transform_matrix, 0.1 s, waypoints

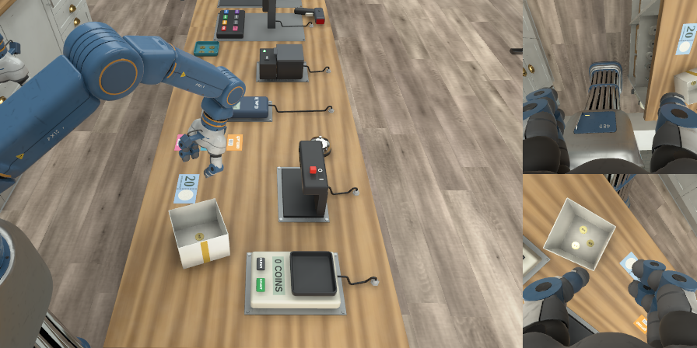R 373 -511 240, -13 34 -93, 71 69 15, 48, tips 0 -36 116, 15 35 118, -15 35 118. L 441 -78 384, 0 0 -100, 0 -100 0, 115, tips 0 72 116, 15 -71 117, -15 -71 117. Camera -382 -671 964, 70 1 -71, 0 -100 0
right matrix: -0.692 0.710 -0.128 0.373 0.642 0.687 0.341 -0.511 0.330 0.154 -0.931 0.240; gripper: 0.048; thumb: 0.000 -0.036 0.116; index: 0.015 0.035 0.118; middle: -0.015 0.035 0.118
left matrix: 1.000 0.000 0.000 0.441 0.000 -1.000 0.000 -0.078 0.000 0.000 -1.000 0.384; gripper: 0.115; thumb: 0.000 0.072 0.116; index: 0.015 -0.071 0.117; middle: -0.015 -0.071 0.117

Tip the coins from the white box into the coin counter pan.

right matrix: -0.580 0.806 -0.119 0.368 0.712 0.573 0.407 -0.517 0.396 0.151 -0.906 0.213; gripper: 0.041; thumb: 0.000 -0.032 0.114; index: 0.015 0.030 0.118; middle: -0.015 0.030 0.118
